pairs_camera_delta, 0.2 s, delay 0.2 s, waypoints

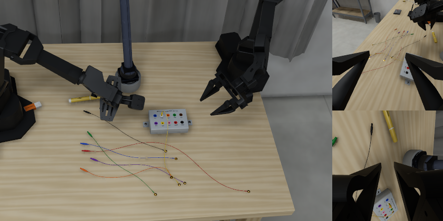R -199 -31 1623, -14 10 99, 17 -98 12, 23. L 139 -15 1513, -79 60 11, -45 -69 57, 66. Camera 1402, 9 -60 -80

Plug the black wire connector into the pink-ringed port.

R: position x=-33 y=+4 z=+16 rotation rx=-10.9 ry=-16.0 rz=+16.2 grip=+3 | L: position x=+0 y=+0 z=+0 rotation rx=+0.0 ry=-0.2 rz=-0.1
